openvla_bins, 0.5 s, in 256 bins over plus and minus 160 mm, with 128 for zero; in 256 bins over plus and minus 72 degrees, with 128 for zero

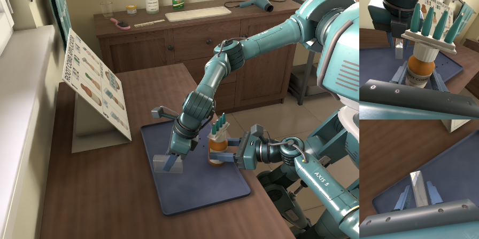R -33 117 844, -37 72 58, 10 -60 80, 40. L 107 86 863, -89 1 46, 38 -57 73, 52. Base. Camera 637, -4 -80 -59

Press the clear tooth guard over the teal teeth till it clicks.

127 132 131 128 128 128 0 128 128 128 128 128 128 109 128 128 128
